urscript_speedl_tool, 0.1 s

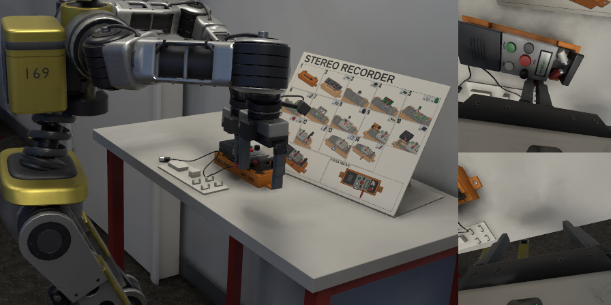R 85 517 1366, 0 100 0, 52 0 -86, 110. L 52 570 1570, -1 100 0, 55 1 -83, 7. Base. Camera 615, 1 33 94, 100 -4 0

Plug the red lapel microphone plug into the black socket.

speedl(in_tool([0.000, 0.000, 0.000, 0.00, 0.00, 0.00]), a=5) # right
rq_move(0) # right
speedl(in_tool([0.000, 0.000, 0.000, 0.00, 0.00, 0.00]), a=5) # left
rq_move(254) # left
set_base([0.000, 0.000, 0.00])
